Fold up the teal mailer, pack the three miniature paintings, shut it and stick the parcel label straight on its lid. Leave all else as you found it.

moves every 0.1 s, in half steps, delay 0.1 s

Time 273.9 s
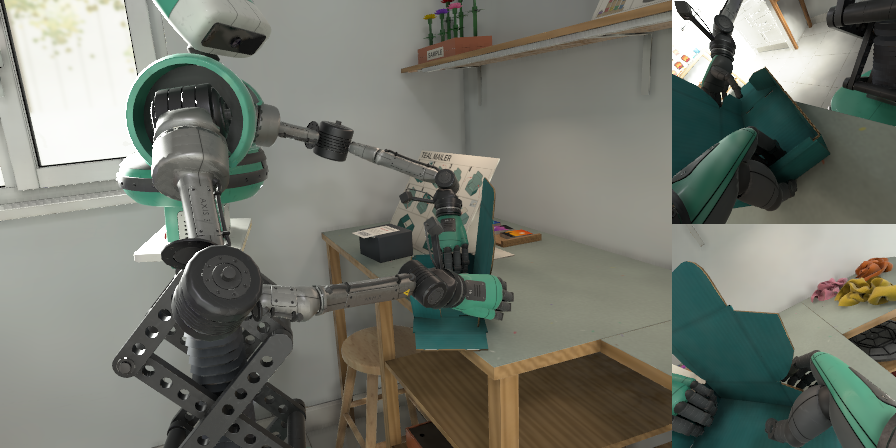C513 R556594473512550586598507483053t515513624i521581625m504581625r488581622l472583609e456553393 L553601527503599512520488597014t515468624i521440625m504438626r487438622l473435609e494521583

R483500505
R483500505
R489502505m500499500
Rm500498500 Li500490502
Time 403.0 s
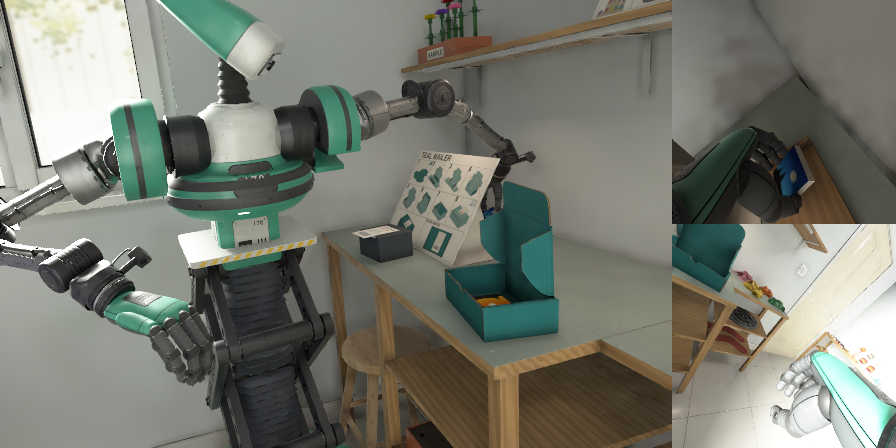C513 R441584402529595490590470469020t515529624i521564625m504564625r487565622l473567610e335539458 L613590634500600500535500406049t515485624i522420625m504423625r488426621l472424609e558499572

L502492480500502500500
L509480442500506500500t502484498m501503500r500502500
L515470410500510500500
L517464396500512500500
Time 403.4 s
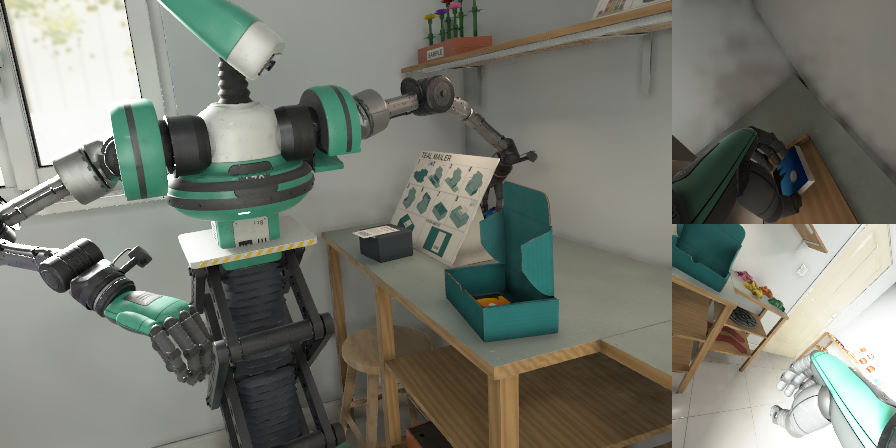C513 R441583402529595490590470469020t515529624i521564625m504564625r487565622l473567610e335539458 L613589630500600500533500406049t515485624i522419626m504423625r488428621l472424609e557495572

L519468394500510500500r500499500
L523476390500508500500
L527484386498506500500
L529486382498506500500
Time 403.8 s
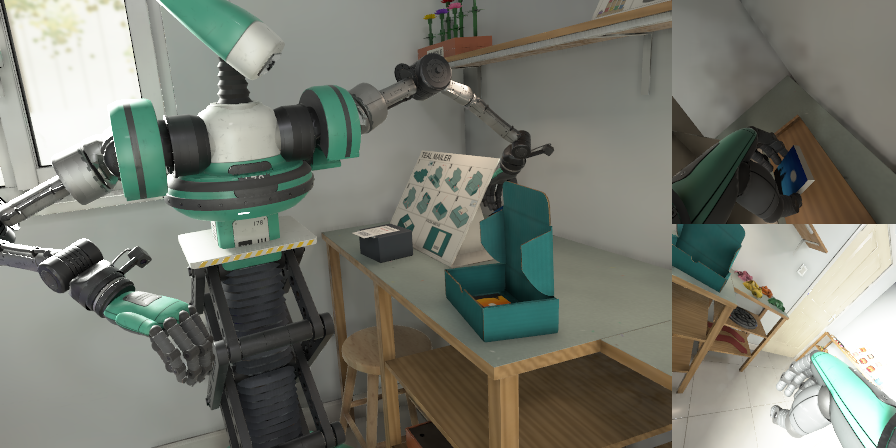C513 R441584402529595490590470469020t515529624i521564625m504564625r487565622l473567610e335539458 L618582606500600501526501403049t515485624i522419626m504423625r488428621l472424609e556484567

L527486380500502500500
L523486378502498502500
L519484378504494502500
L517480378508492504500t503484497r500501500
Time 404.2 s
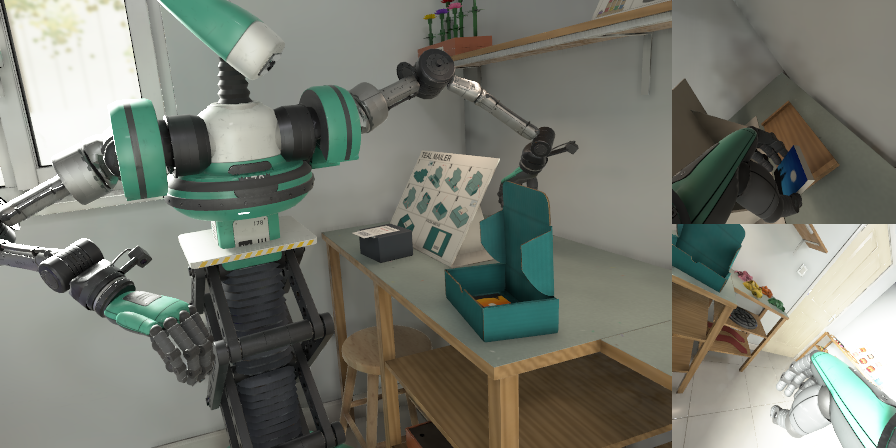C513 R441584402529595490590470469020t515529624i521564625m504564625r487565622l473567610e335539458 L623580585500600501525501403049t515485624i522419626m504423625r488427621l472424609e558485564

L513476380510492508500
L511470382508496510500e526548470
L489466394506504512500
L453464405504512512500
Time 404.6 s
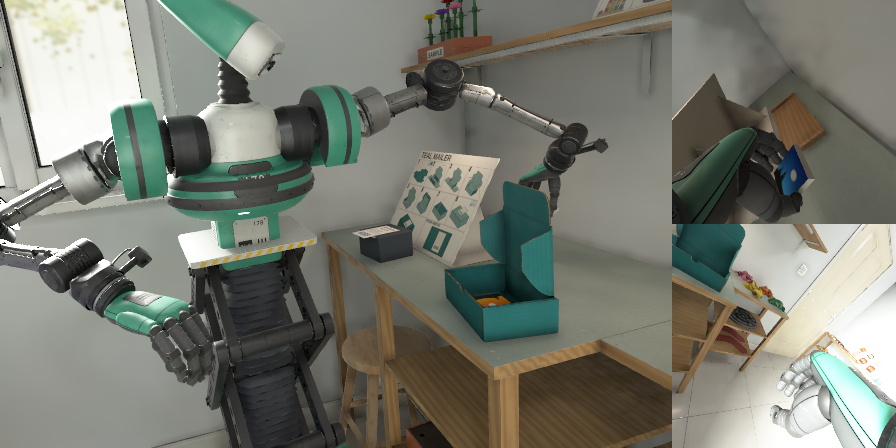C513 R441584402529595490590470469020t515529624i521564625m504564625r487565622l473567610e335539458 L625574558494600508529509405049t516485624i522419626m504423625r488428621l472424609e563493558

L427460415498518512500
L417454421494522512500
L415452427490526512500
L411450435486530510500
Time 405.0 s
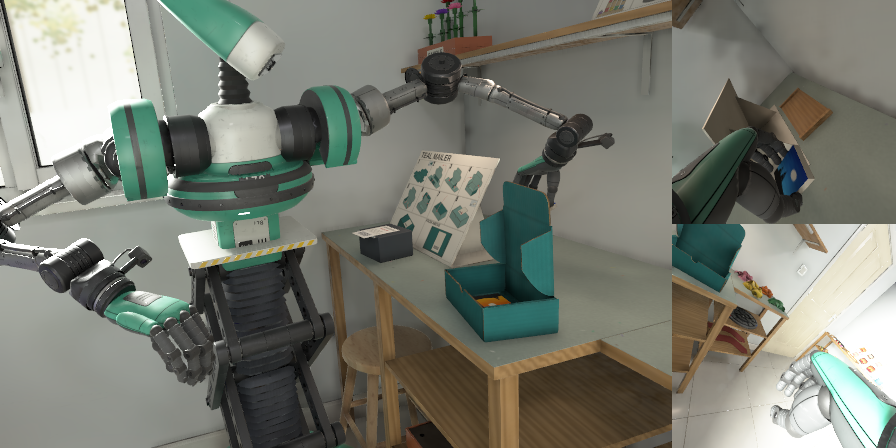C513 R441584402529595490590470469020t515529624i521564625m504564625r487565622l473567610e335539458 L611565541488599509515510402049t516485624i522419626m504423625r488428621l472424609e559483559

L403448449486532510500
L394448467486530508500
L388450477490526508500
L386454479492524510500
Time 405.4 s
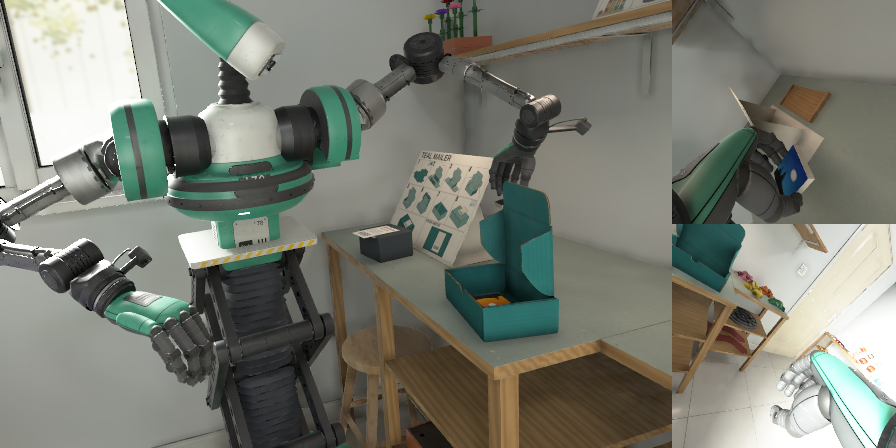C513 R441584402529595490590470469020t515529624i521564625m504564625r487565622l473567610e335539458 L592555531485599503494502400049t516485624i522419626m504423625r488428621l472424609e549470565

L388462467496526512500
L397472451496530512500
L411484429496534512500e504496488
L427494409494540514500e520492458
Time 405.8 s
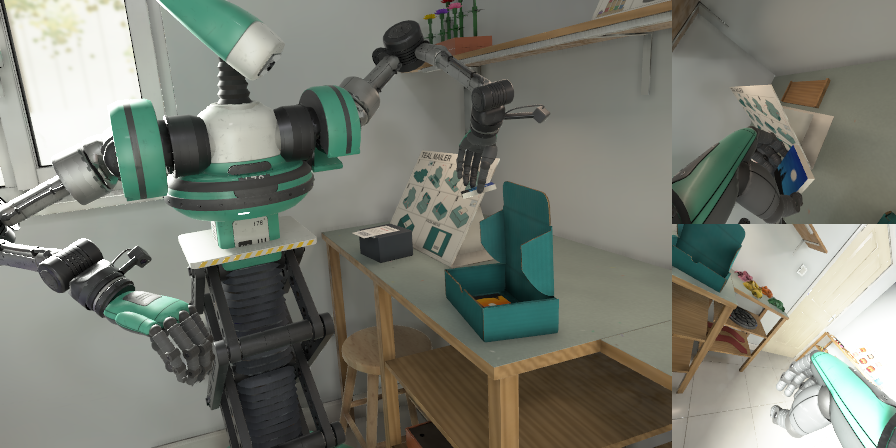C513 R441583402529595490590469469020t515529624i521564625m504564625r487565622l473567610e335539458 L573548525481598503477499403049t516485624i522419626m504423625r488428621l472424609e543466568

L445504393492544514500e539502440
L457510386488548512500e539500428
L467518382488550510500e533496414
L475524380488550508500e527496404
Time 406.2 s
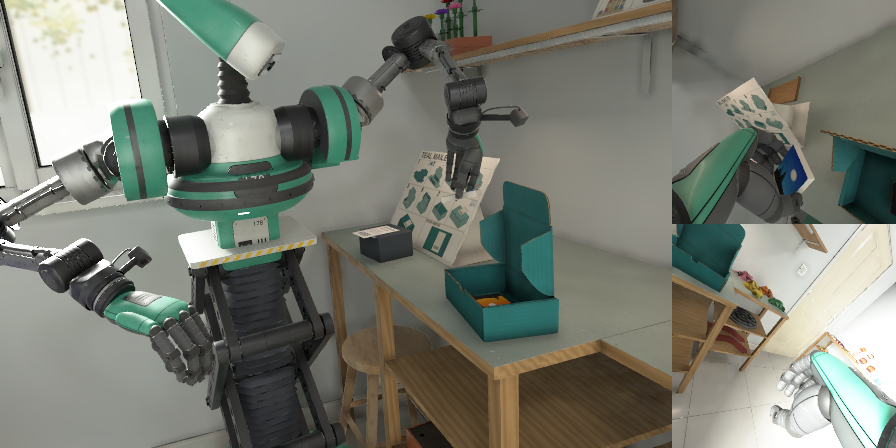C513 R441584402529595490590470469020t515529624i521564625m504564625r487565622l473567610e335538458 L560549502475597506446491416049t516485624i522419626m504423625r488428621l472424609e551465552

L481534382490552508500e531514404
L489544390494554508500e527520406
L497558412500554506500
L505570438506554504500t501485498i499513498r500499500e519530418
